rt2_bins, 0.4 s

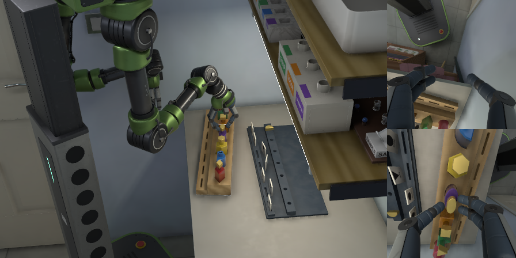R 467 -96 929, -3 2 -100, -93 38 4, 24, tips 0 -21 145, 12 20 146, -12 19 146. L 335 191 939, 0 1 -100, 38 93 0, 60, tips 0 39 145, 12 -38 146, -12 -38 146. Base. Camera -474 -1446 2108, 42 69 -59, 84 -55 -5

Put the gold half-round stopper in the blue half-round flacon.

0 118 90 144 128 126 102 202 128 128 129 128 128 129 128 128 128 128 128 128 128 128 128 134 128 128 128 128 128 128 128 128 128 128 128 128
